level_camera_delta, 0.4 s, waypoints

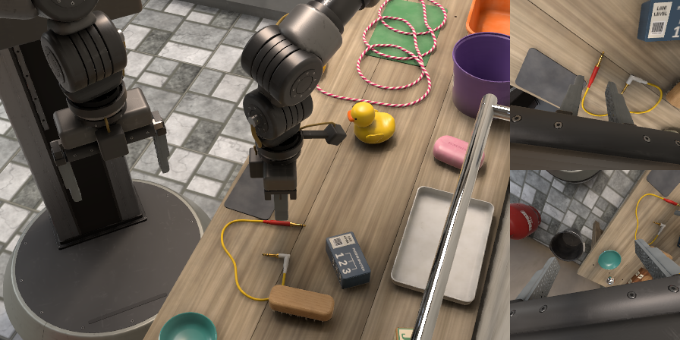R -213 690 626, 0 100 0, 92 0 38, 110. L 1 864 714, 0 100 0, -1 0 -100, 32. Camera 921, -3 74 67, 100 5 0

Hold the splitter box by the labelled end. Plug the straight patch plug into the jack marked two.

R500499500 L500497500500500500500
